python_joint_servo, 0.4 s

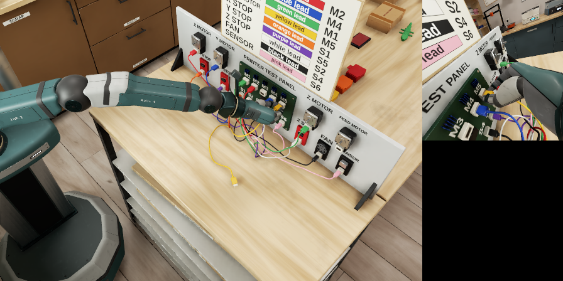R joints -51 68 37 10 76, 591 720 153, -4 88 -47, 100 0 -9, 3, tips 18 33 125, 16 57 125, 7 45 63. Torso joints 612. Base. Camera 1034 25 1009, -45 42 -78, 69 72 -1
arm.servo_j([-0.897, 1.192, 0.649, 0.173, 1.335])
arm.gripper.move(0.003)
arm.move_thumb(0.018, 0.033, 0.125)
arm.move_index(0.016, 0.057, 0.125)
arm.move_middle(0.007, 0.045, 0.063)
torso.move(0.612)
base.move(0.000, 0.000, 0.000)

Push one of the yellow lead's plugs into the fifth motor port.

arm.servo_j([-0.903, 1.223, 0.584, 0.221, 1.361])
arm.gripper.move(0.000)
arm.move_thumb(0.024, 0.065, 0.111)
arm.move_index(0.023, 0.026, 0.108)
